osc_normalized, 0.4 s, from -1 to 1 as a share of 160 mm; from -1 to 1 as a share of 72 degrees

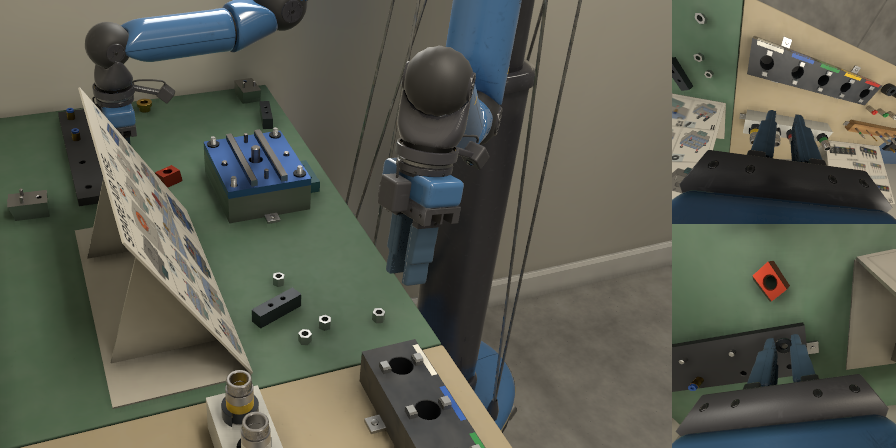R 527 -193 918, 0 0 -100, 12 99 0, 22. L 367 483 1103, 19 18 -96, -2 98 18, 24. Base. Camera 829 1117 1711, -41 -71 -58, -88 47 4

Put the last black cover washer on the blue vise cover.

[-0.416, 0.308, 0.176, 0.000, 0.000, 0.000, 0.77, 0.000, 0.000, 0.000, 0.000, 0.000, 0.000, 0.49, 0.000, 0.000, 0.000]
